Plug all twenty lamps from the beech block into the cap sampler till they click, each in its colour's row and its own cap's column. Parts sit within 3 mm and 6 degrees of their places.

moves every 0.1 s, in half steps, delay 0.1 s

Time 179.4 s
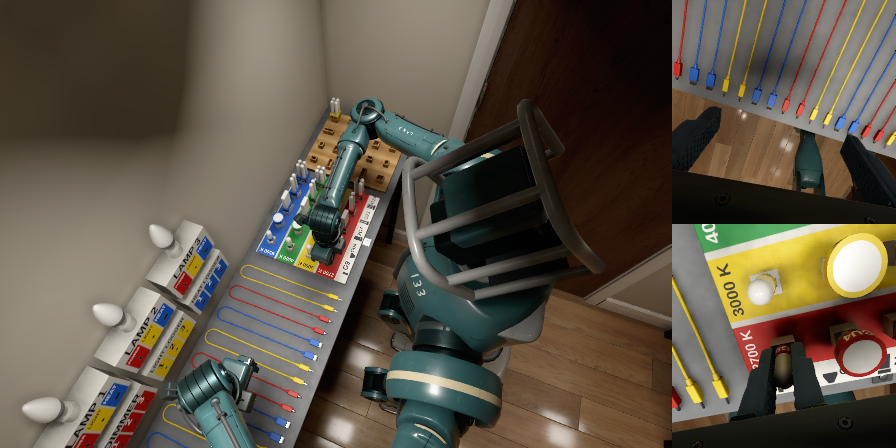C561 R491755358501600500538500593015e519692426 L451708263499600500527500596110e499638207

hold
hold
hold
R500494500500498500530
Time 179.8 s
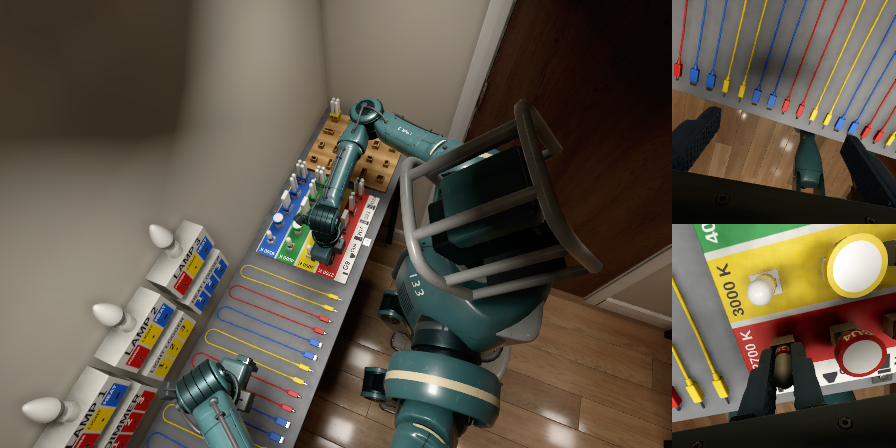C561 R491755358501600500538500593015e519692426 L451708263499600500527500596110e499638207

hold
R500496500500500500500
hold
hold
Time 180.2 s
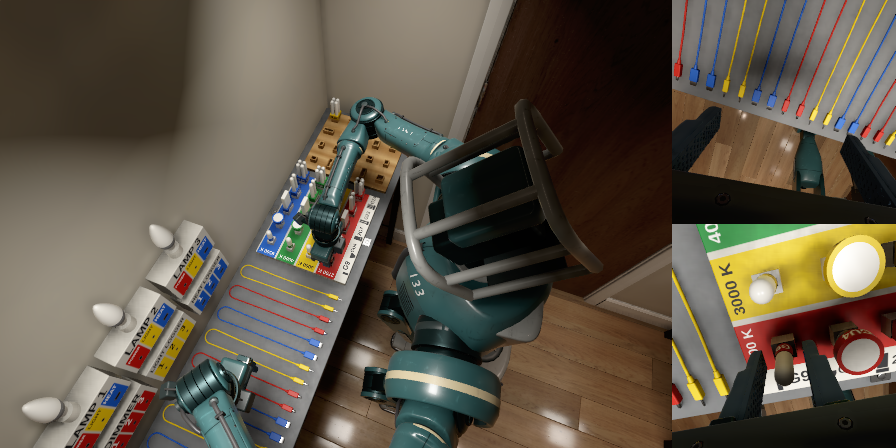C561 R491754358501600500537500593039e519692426 L451708263499600500527500596110e499638207

hold
R502496499
R500470500
R499440503
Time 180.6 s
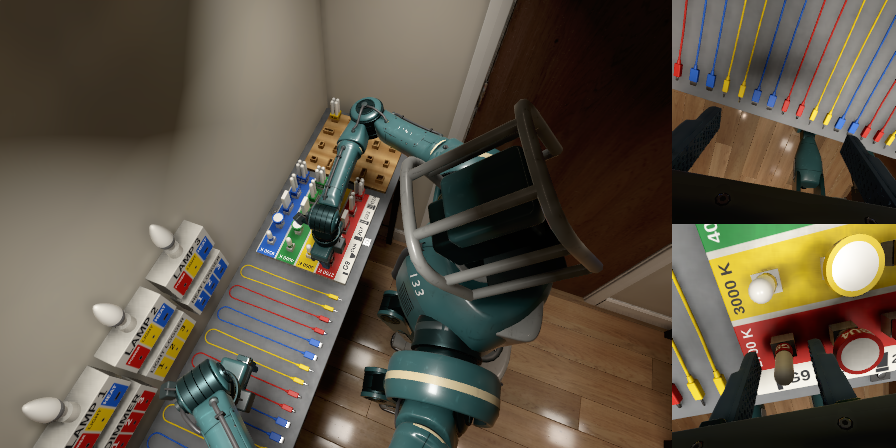C561 R491752358501600500537500593045e519691427 L451708263499600500527500596110e499638207

R501418513
R501408530e518446522
R502420559 Le499502498
R504442586
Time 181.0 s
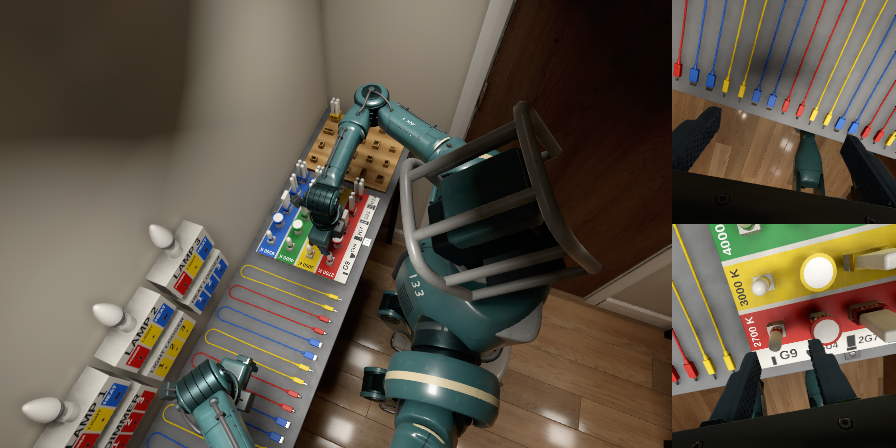C561 R491734364501600500537500593045e524680432 L451708263499600500527500596110e499639207

R504470602
R504492609
R503500612
R503504612
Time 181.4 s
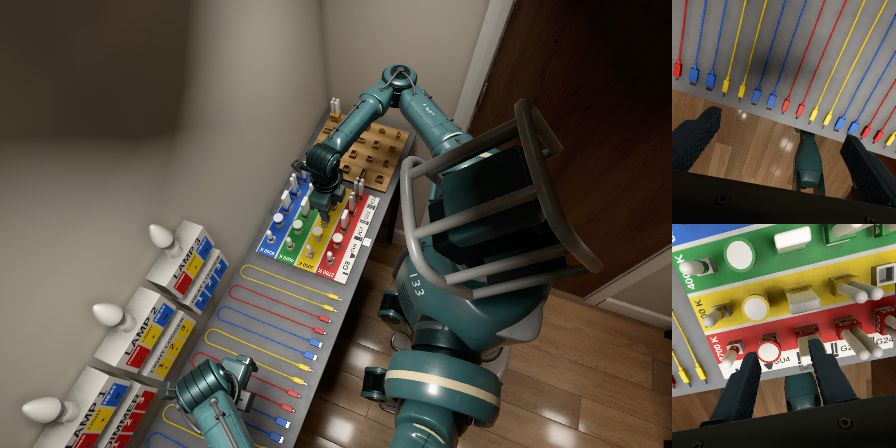C561 R492730387501600499537500593045e542679442 L451708263499600500527500596110e499639207

R503506612
R503506612
R503506612
R504506609
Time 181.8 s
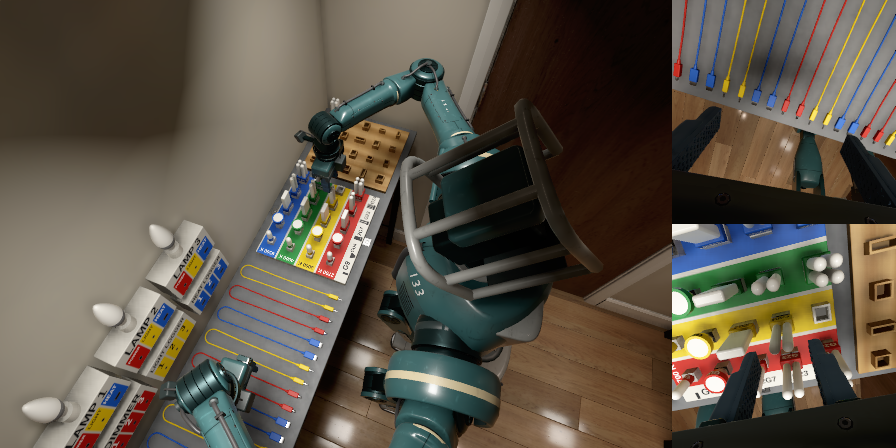C561 R493731411501600499537501593045e558680447 L451708263499600500527500596110e499638207

R503506612
R503506612
R504506609
R504504609
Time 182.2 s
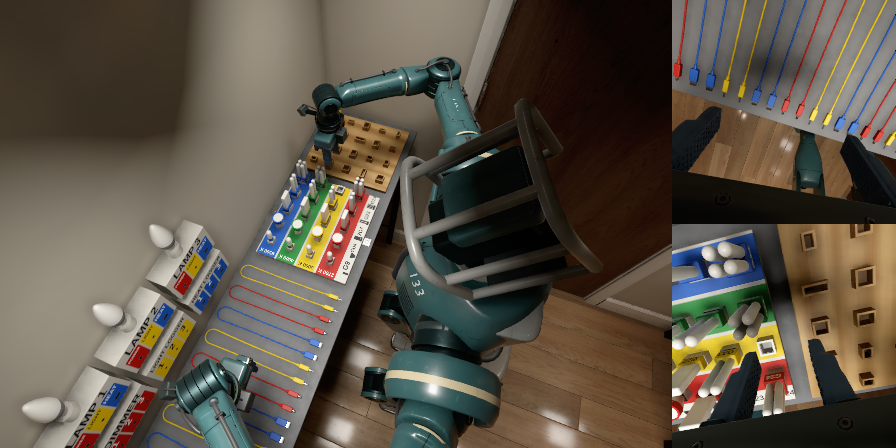C561 R494732432501600499537500593045e566680447 L451708263499600500527500596110e499638207

R504504609
R503506612503502501500
R502506610e498496501
R502506610501500502500e487496501
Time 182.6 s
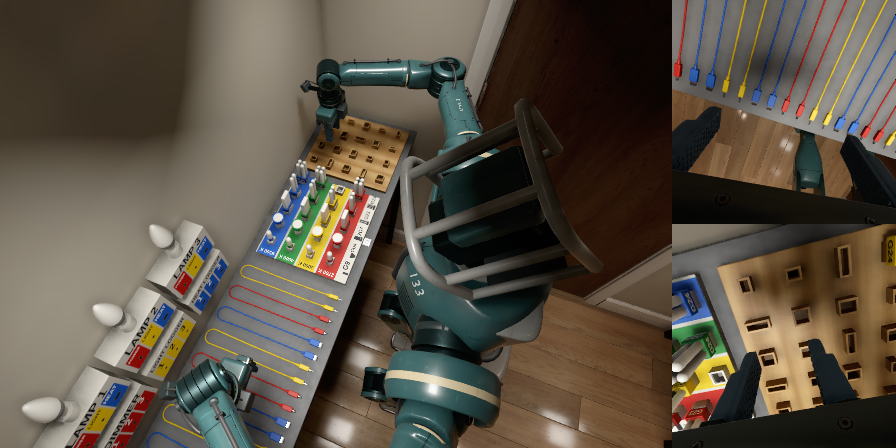C561 R495733456501600500538500592045e569680448 L451708263499600500527500596110e499638207

R502504610e481496500
R504506609
R503504603
R500504591
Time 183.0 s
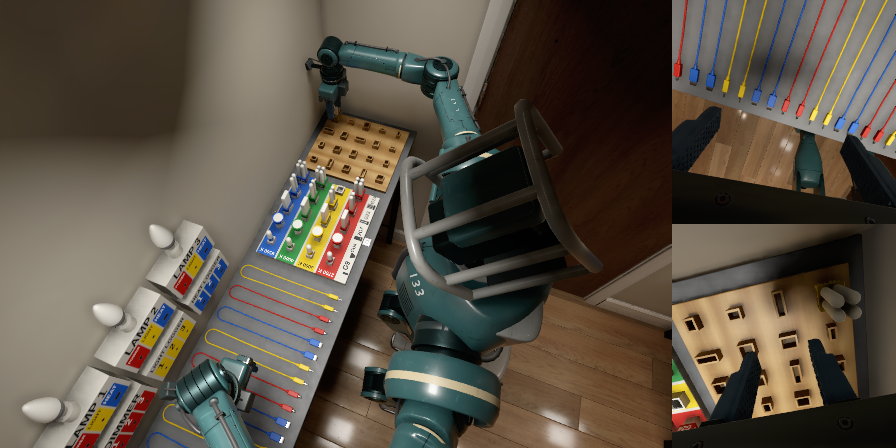C561 R496734479500600499538501592045e564680447 L451708263499600500527500596110e499639207

R500504574
R499504554
R497502527
hold
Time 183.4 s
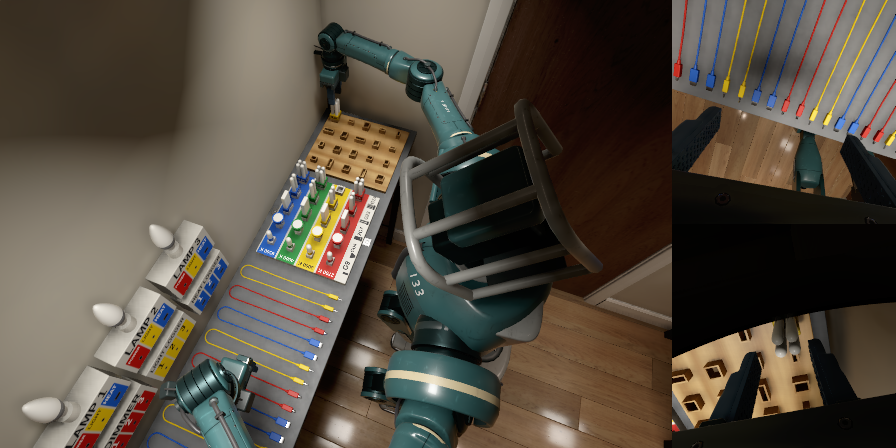C561 R496735494500600499538501593045e554680446 L451708263499600500527500596110e499639207

hold
hold
R498532501
R498564501499500498500
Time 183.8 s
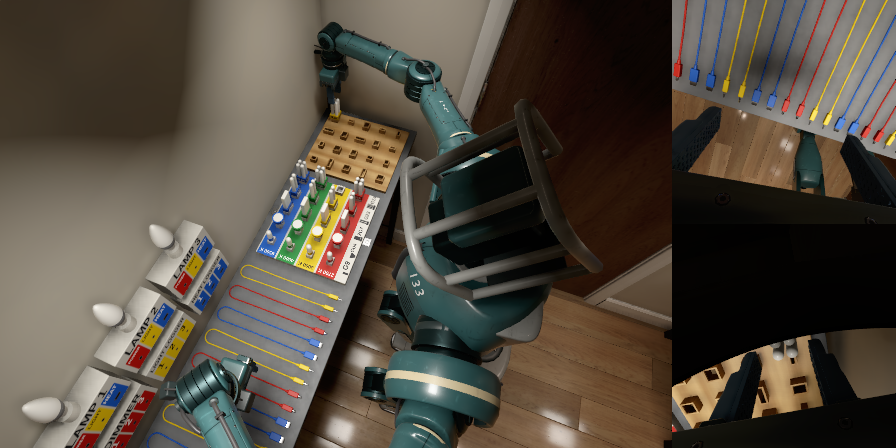C561 R496737494500600500538500593045e553681446 L451708263499600500527500596110e499639207

R498580501
R500576500
R502558499
R500540500
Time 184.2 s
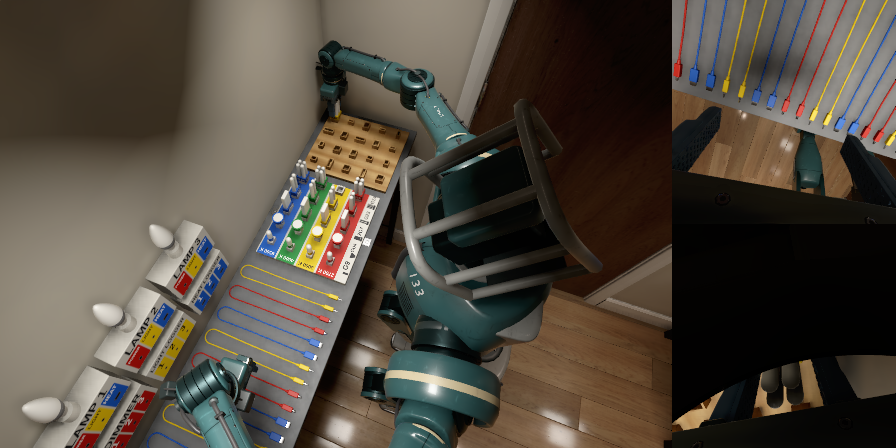C561 R496753494501600499538500593045e551687444 L451708263499600500527500596110e499639207

R500520500
hold
R500500500
hold
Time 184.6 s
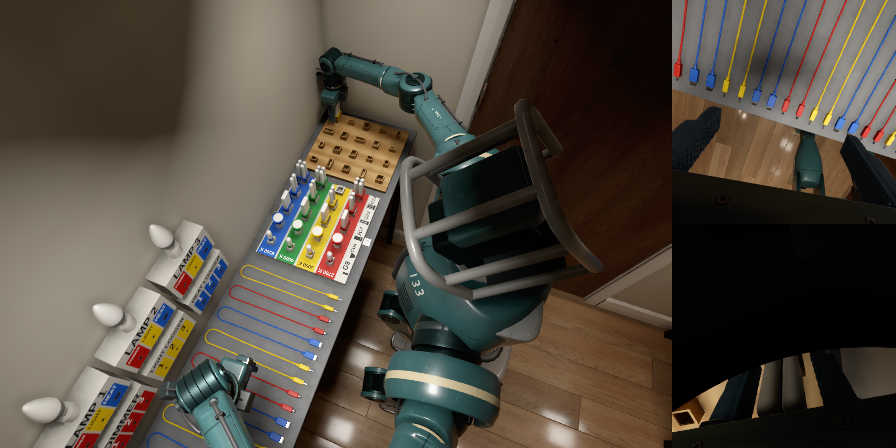C561 R496755494501600499538500593045e550688444 L451708263499600500527500596110e499639207

R500500500500500500460
R500500500500500500460
R500500500500500500460
R500500500500500500467
hold
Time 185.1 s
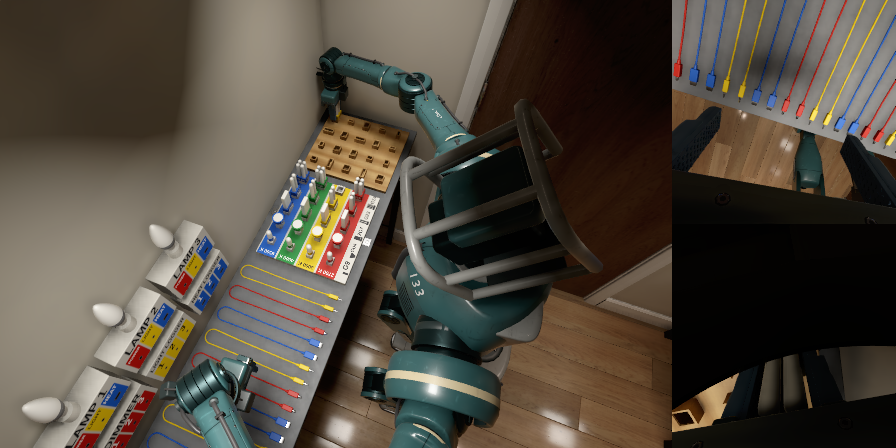C561 R496755494501600499538500593031e550688444 L451708263499600500527500596110e499639207

hold
R500494500
R500468500
R498438497e513470506
R500416481e529460511
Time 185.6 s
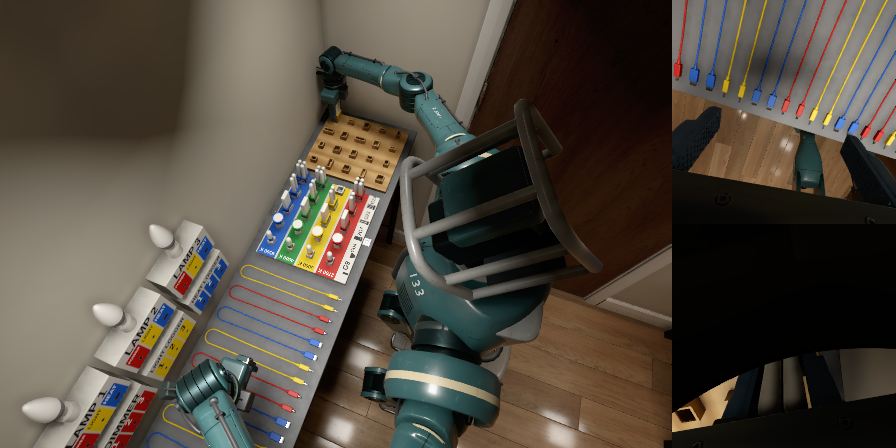C561 R496753494501600499538500593031e551687445 L451708263499600500527500596110e499639207

R502412460
R505432430
R504462405
R505490390
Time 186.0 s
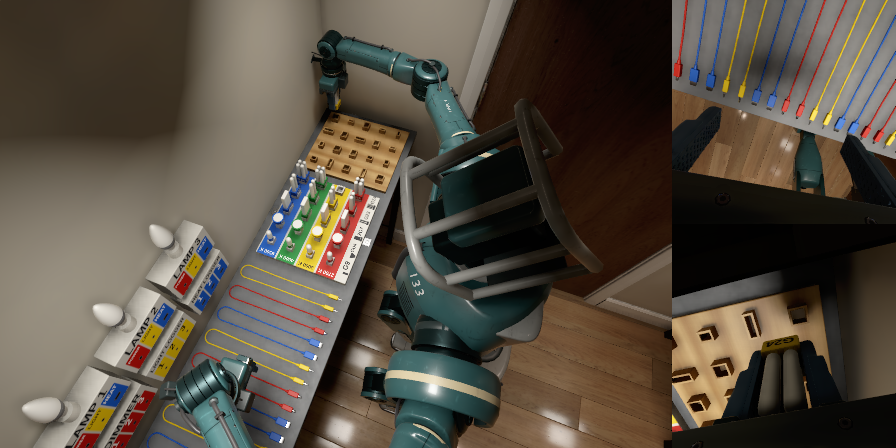C561 R496735483501600500538500593031e563680447 L451708263499600500527500596110e499638207

R504508389
R505516386
R505520386498500501500
R505520386
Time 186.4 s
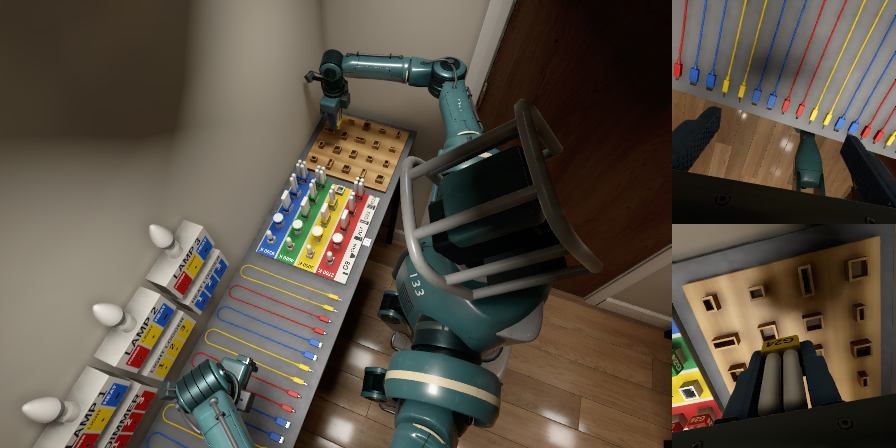C561 R497736462501600500538500593031e570680448 L451708263499600500527500596110e499638207

R505520386
R503522387
R502522390e485500502
R504524396
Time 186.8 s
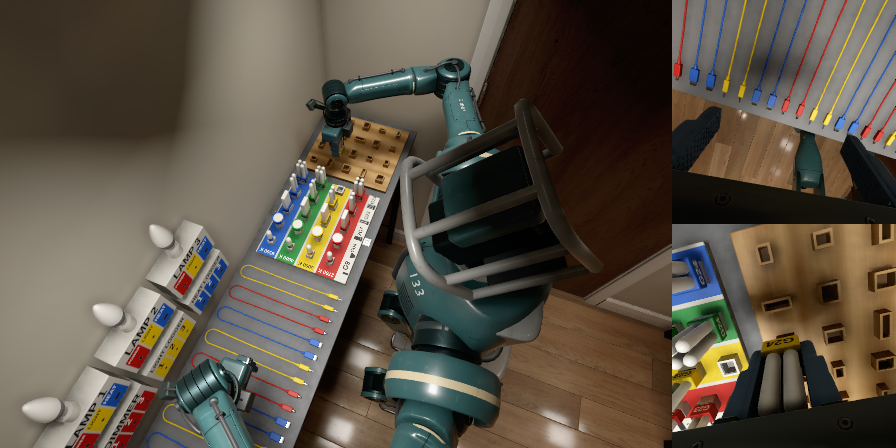C561 R498741435500600500538500593031e571681448 L451708263499600500527500596110e499639207

R503526410500500500500
R504532435
R501534462
R502522483
